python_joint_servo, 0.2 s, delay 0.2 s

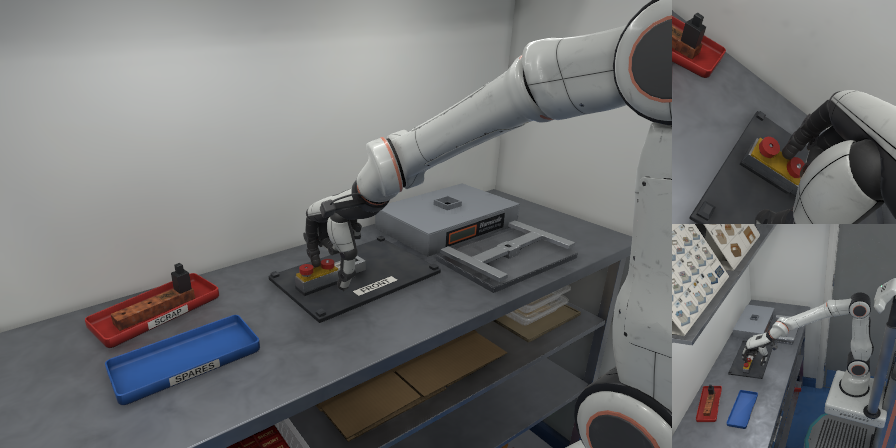R joints -9 0 120 -2 20 -8, 619 111 67, 8 2 -100, 98 16 9, 45, tips 21 24 177, 21 117 178, 9 62 106, -14 57 94, -30 55 84. Torso joints 368. Base. Camera -151 450 531, 83 -38 -40, -43 -90 -3
arm.servo_j([-0.152, 0.005, 2.103, -0.039, 0.349, -0.142])
arm.gripper.move(0.045)
arm.move_thumb(0.021, 0.024, 0.177)
arm.move_index(0.021, 0.117, 0.178)
arm.move_middle(0.009, 0.062, 0.106)
arm.move_ring(-0.014, 0.057, 0.094)
arm.move_little(-0.030, 0.055, 0.084)
torso.move(0.368)
base.move(0.000, 0.000, 0.000)

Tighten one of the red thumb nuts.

arm.servo_j([-0.139, 0.026, 2.080, -0.011, 0.350, -0.177])
arm.gripper.move(0.041)
arm.move_thumb(0.021, 0.023, 0.177)
arm.move_index(0.022, 0.108, 0.178)
arm.move_middle(0.008, 0.062, 0.105)
arm.move_ring(-0.014, 0.058, 0.093)
base.move(0.000, 0.000, 0.001)
